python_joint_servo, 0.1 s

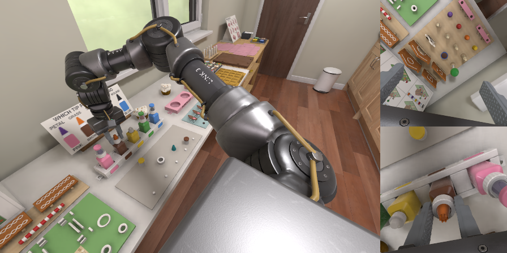R joints 109 22 -118 82 -72 20 150, 599 -228 103, 0 0 -100, 1 100 0, 31. L joints 156 37 -132 115 -75 46 -159, 421 321 332, 0 0 -100, -72 69 1, 110. Torso joints 676. Base. Camera 101 -66 553, 45 -59 -67, -79 -61 0
right.servo_j([1.907, 0.379, -2.063, 1.432, -1.256, 0.356, 2.610])
right.gripper.move(0.031)
left.servo_j([2.725, 0.648, -2.309, 2.009, -1.306, 0.804, -2.776])
left.gripper.move(0.110)
torso.move(0.676)
base.move(0.000, 0.000, 0.000)

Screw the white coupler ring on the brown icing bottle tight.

right.gripper.move(0.046)
